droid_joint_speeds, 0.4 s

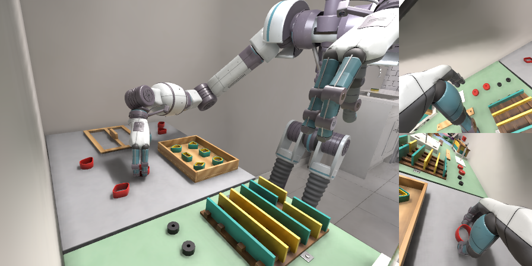R joints 38 36 -25 89 65 -70 -39, 694 -241 25, 0 0 -100, 54 84 0, 44, tips 21 25 153, 34 90 154, 9 90 154. L joints 58 61 -36 128 52 -90 50, 598 280 332, 0 0 -100, -100 0 0, 119, tips 22 14 152, 30 -130 154, 6 -130 154. Torso joints 547. Base. Camera 991 404 416, -61 -72 -34, -78 63 7

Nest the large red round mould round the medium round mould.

[-0.07, 0.10, 0.10, 0.44, -0.09, -0.15, 0.40, 0.76, 0.000, 0.000, 0.000, 0.000, -0.003, 0.000, 0.000, -0.001, 0.002, 0.00, 0.00, 0.00, 0.01, 0.00, 0.00, 0.00, 0.00, 0.000, 0.000, 0.000, 0.000, 0.000, 0.000, 0.000, 0.000, 0.000, -0.001, 0.000, 0.000, 0.000]
